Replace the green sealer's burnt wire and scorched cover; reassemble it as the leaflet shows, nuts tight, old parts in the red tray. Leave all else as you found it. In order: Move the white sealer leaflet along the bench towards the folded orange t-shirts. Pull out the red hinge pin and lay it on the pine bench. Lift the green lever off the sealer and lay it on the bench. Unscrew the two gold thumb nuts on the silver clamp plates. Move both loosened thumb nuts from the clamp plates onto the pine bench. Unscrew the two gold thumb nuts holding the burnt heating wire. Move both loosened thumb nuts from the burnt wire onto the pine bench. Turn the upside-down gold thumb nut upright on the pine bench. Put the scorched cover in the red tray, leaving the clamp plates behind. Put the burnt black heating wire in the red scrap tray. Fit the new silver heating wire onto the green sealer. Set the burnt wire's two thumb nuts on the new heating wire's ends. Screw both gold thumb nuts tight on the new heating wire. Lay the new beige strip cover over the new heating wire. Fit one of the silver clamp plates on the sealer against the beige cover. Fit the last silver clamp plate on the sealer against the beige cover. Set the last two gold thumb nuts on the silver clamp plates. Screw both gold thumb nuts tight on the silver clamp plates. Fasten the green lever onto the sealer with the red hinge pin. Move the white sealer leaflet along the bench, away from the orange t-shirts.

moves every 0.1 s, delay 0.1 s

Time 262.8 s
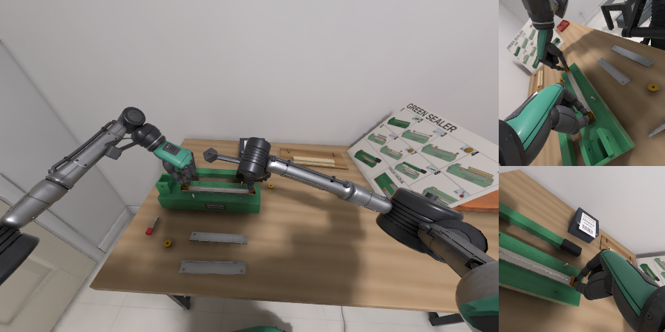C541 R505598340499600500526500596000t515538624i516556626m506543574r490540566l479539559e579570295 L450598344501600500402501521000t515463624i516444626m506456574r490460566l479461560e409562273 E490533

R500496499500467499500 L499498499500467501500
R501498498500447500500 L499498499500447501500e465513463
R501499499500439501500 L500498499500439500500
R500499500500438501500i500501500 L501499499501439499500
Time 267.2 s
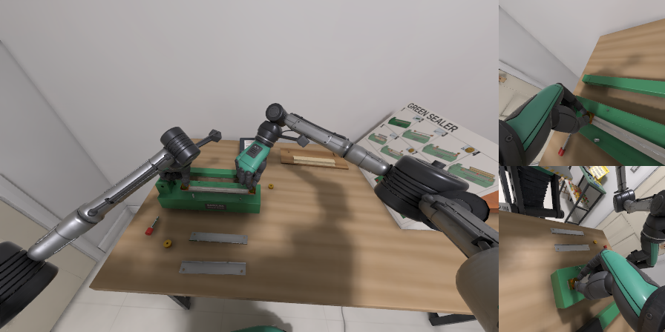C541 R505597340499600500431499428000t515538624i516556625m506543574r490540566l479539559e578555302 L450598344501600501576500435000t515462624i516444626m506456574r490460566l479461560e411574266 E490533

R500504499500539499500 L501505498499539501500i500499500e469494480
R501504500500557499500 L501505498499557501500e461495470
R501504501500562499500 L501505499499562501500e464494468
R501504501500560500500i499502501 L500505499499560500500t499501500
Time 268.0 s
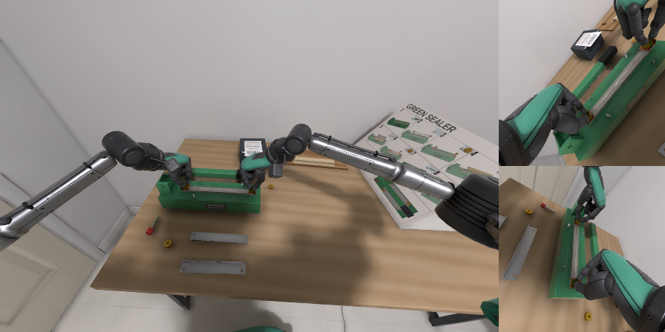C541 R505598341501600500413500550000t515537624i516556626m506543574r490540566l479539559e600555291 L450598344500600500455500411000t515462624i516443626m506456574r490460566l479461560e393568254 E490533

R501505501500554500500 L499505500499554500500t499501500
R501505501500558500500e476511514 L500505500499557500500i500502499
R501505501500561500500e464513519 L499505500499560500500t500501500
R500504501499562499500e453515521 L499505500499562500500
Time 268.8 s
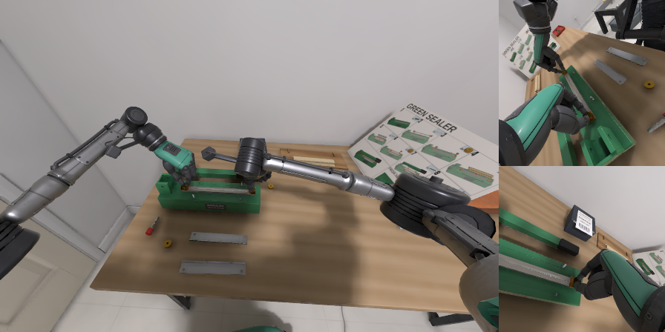C541 R505598341499600501527499596000t515537624i516556626m506543574r490540566l479539559e581562298 L450598344501600500402501521000t515463624i516445625m506456574r490460566l479461560e408561273 E490533

hold
R500503499 L499504500
R500500499 L499501500
R501497500499496500500 L499498500500497501500t500498500
R501497501499476500500 L499498500500476501500i500501500
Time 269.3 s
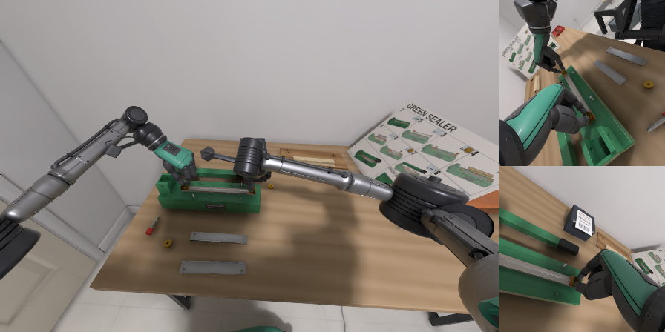C541 R505598340500600500526500596000t515537624i516557626m506543574r490540566l479539559e581562298 L450598344501600500402501521000t515462624i516444626m506456574r490460566l479461560e408560273 E490533

R500497500500454500500i500499499 L499498500500453500500t500499500e466510467
R500498498500442501500 L499499498501442500500t500501500
R500498498500440502500e539485480 L500499498501441499500
R500499500500443502500e528482486 L501499499501444499500e480507471
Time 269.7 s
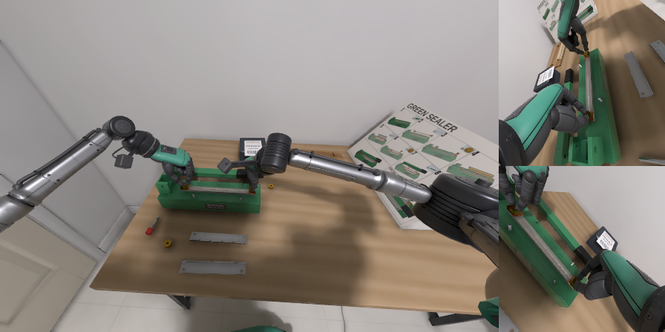C541 R505597340501600499453501588000t515538624i516556625m506543574r490540566l479539559e597557292 L450597344499600499414499448000t515462624i516444626m506456574r490460566l479461560e394564259 E490533

R500499501500447502500 L501500500501447499500
R500500501500449502500 L501500501501449500500i500499500
R500499501500450502500 L501500500501450500500i500499500
R500499501500449501500 L502500500500449500500
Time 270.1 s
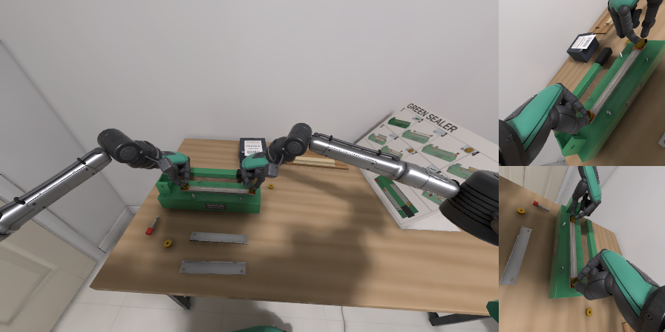C541 R505597340501600500409501541000t515538624i516556625m506543574r490540566l479539559e601553290 L450597344500600500464500407000t515462624i516445626m506456574r490460566l479461560e392566254 E490533

R500499501499445501500 L501500500500445500500
R499500501499441501500 L500500501500441501500
R499500500499438501500e454499525 L500500501500438501500
R499500499499441501500 L500500501500442501500
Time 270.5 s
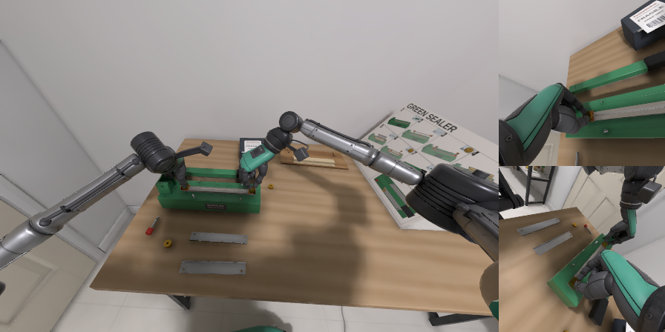C541 R505597340500600500407501464000t515538624i516556625m506543574r490540566l479539559e590555296 L450598344501600500542500409000t515462624i516444626m506456574r490460566l479461560e399570260 E490533

R499502499499462500500 L501503500500462501500
R499506499500489499500 L501506499499489502500
R500505500501522499500 L500506498499522501500e483496490
R501503500500547499500 L501506498499547501500e465494475
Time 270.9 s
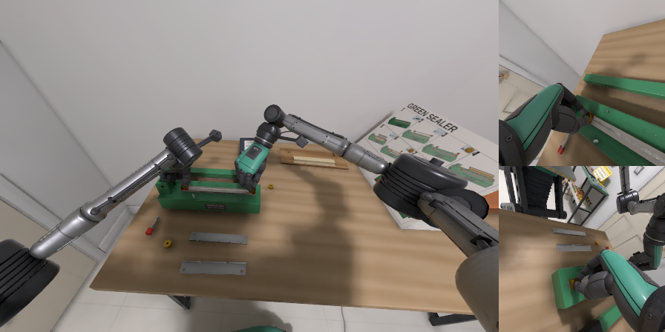C541 R505598340500600500428500430000t515538624i516556625m506543574r490540566l479539559e577554302 L450598344500600501574500432000t515462624i516445625m506456574r490460566l479461560e411573267 E490533

R501503500500559500500i500500501 L500505498498559501500e462495469
R501503500500560500500 L500505499498560500500t499500500e466493470
R501503500500557500500 L500505499499557500500
R501503501499553500500 L500505499499553499500
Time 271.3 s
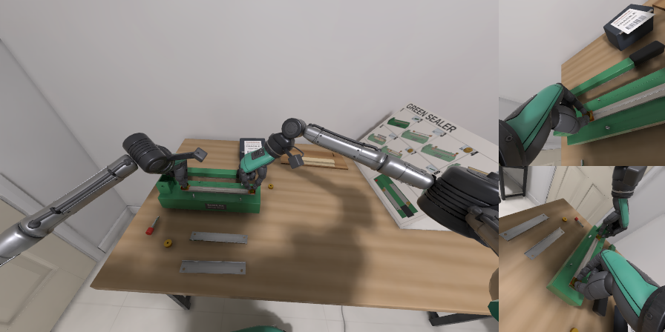C541 R505598341501600501400501503000t515538624i516556626m506543574r490540566l479539559e594555295 L450598344500600500503500400000t516462624i516444626m506456574r490460566l479461560e397570258 E490533

R500504500500551501500e513506488 L500505499499552499500t499501500
R500504500500552500500e501525490 L500506499499553500500
R501504500500554500500e489531496 L500506500499554500500
R501504501500557499500i500499499 L499506500499557499500
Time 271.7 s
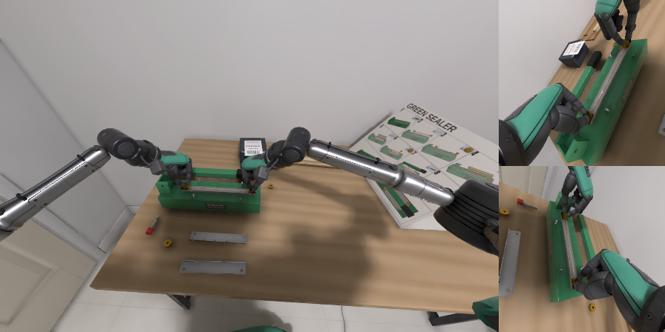C541 R505598340500600500428500570000t515538624i516557626m506543574r490540566l479539559e600557289 L450598344499600500434500425000t515462624i516443626m506456574r490460566l479461560e392566255 E490533

R501504501500560499500 L499506500499559499500
R501504501500562499500i500497499 L499506500499561500500
R501502500500558499500 L500505500499559500500i500501499
R500499500500538499500i500497499 L500501499499539500500
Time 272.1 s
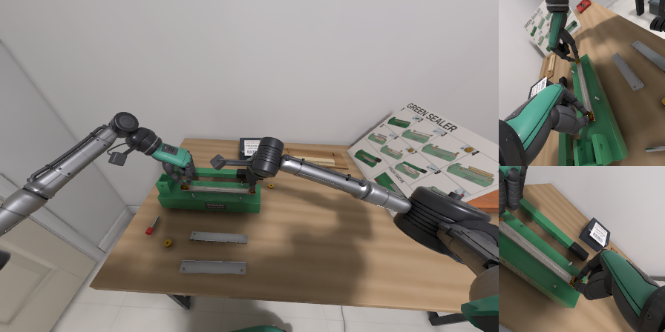C541 R505598341499600500513500599000t515538624i516557626m506543574r490540566l479539559e583568295 L450598344500600501400500508000t515463624i516444625m506456574r490460566l479461560e405562270 E490533

R500496499500512499500i500497499 L499498499499512500500i500501500
R500496499500479499500 L499497499500479500500t501499500
R500497499500453499500 L500498499500454501500
R500498498500442500500i500501500 L500498499500442500500
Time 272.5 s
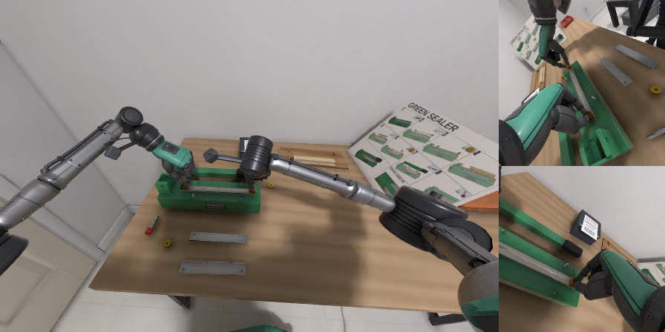C541 R505597340500600500505500600000t515538624i516554625m506543574r490540566l479539559e583568294 L450597343500600500400500499000t515462624i516443626m506456574r490460566l479461560e405561270 E490533

R500499499500441501500 L500498499501441500500e469505463
R500499500500442502500 L501499500501443499500t499500500e474496470
R501499501500444502500 L502500500501445499500
R501499501500446502500 L501500500501446499500i500499500
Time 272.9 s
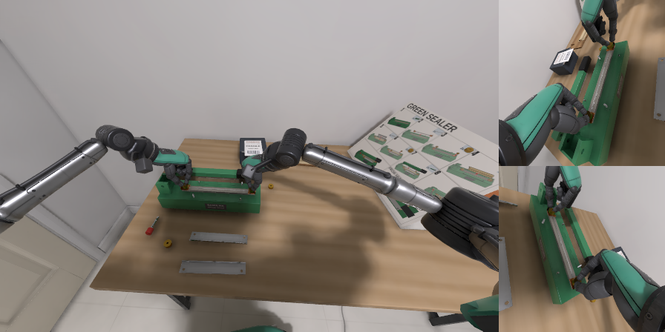C541 R505597340501600500422501563000t515538624i516556625m506543574r490540566l479539559e599561288 L450598344500600499441499419000t515462624i516445626m506456574r490460566l479461560e391564255 E490533

R501499501500447502500 L501500500501446500500
R500499501499445501500 L501500500500445500500
R500499501499441501500 L501500500500442501500
R499499501499439501500 L500500501500439501500e533511530
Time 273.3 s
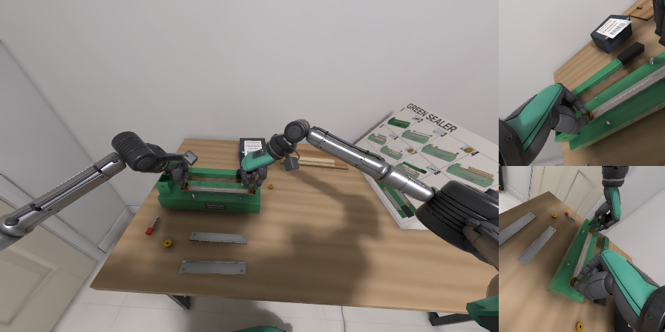C541 R505597340501600500401501489000t515538624i516556625m506543574r490540566l479539559e592561293 L450598344501600500516499401000t515462624i516444625m506456574r490460566l479461560e396568258 E490533

R499499500500438501500 L500500501500438501500
R499501499499447501500 L500501500500447501500
R499504499499469500500 L501504499500469501500
R499506499500498499500 L501506499499498501500
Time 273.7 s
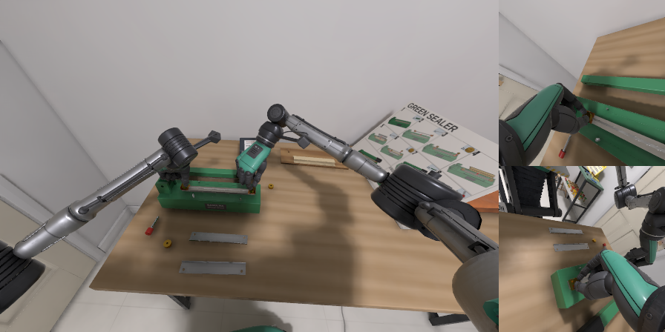C541 R505598340500600500431500427000t515538624i516556625m506543574r490540566l479539559e576559301 L450598344501600501576500435000t515462624i516444625m506456574r490460566l479461560e409571268 E490533

R500504499500530499500 L501505499498530501500e477494485
R501503500500553499500 L501505499498553501500e463493472
R501503501500562500500i499502501 L500505499499562501500t500501500e462493467
R501504502500561500500 L500505499499562500500
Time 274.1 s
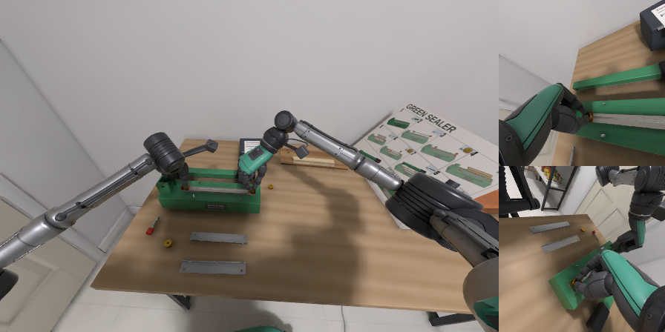C541 R505599341501600501405501469000t515537624i516555625m506543574r490540566l479539559e584562298 L450598345500600501537500407000t515462624i516444625m506456574r490460566l479461560e402570263 E490533

R501504502500558500500e533496480 L500505499499558500500i500501500
R500504501500554500500e524492486 L500505499499554500500t500501501
R501504500500553500500 L500506499499553499500e488481498
R501504500500554500500i500501501 L500506499499554499500e494479507
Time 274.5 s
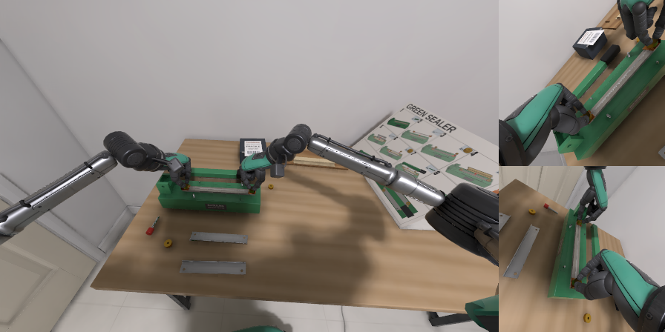C541 R505598341501600500411500546000t515538624i516556625m506543574r490540566l479539559e598560290 L450598344499600501458500409000t515462624i516443626m506456574r490460566l479461560e392565255 E490533

R501504501500556500500 L499506500499555500500t501500500e506488516
R500504501500557500500 L499506500499556500500
R500505501500558500500i500499500 L499506500498558500500
R500505501499560499500 L499506500498561500500
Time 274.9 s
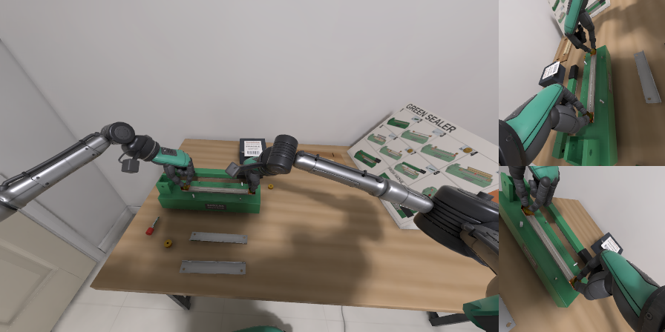C541 R505598341499600501481499598000t515538624i516556626m506543574r490540566l479539559e591565292 L450598344499600501403500475000t515462625i516443626m506456574r490460566l479461560e396559264 E490533

R501503500499551499500 L500504500499551499500i500502500
R500499500500529499500i500500499 L500500500499529499500
R500497499500499499500 L499498500499499500500
R500497500500467500500e529488493 L499498499500467501500e474504477
